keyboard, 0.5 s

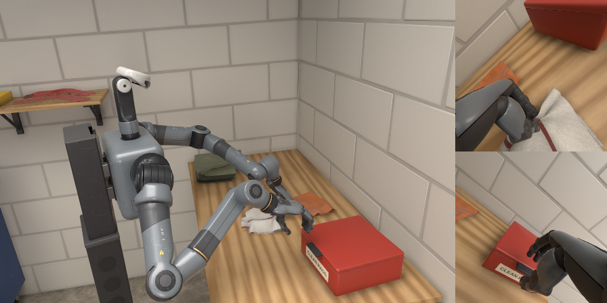R 182 673 980, 26 97 4, 96 -26 14, 40, tips 17 19 123, 26 75 125, 6 75 125, -15 75 121. L 160 806 1280, -34 94 -3, -94 -35 -8, 0, tips 15 -25 122, 23 -41 121, 6 -43 122, -13 -47 121. Base. Camera 844, -2 37 93, 100 6 0

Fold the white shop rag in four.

L> d22 f11 w5 x1
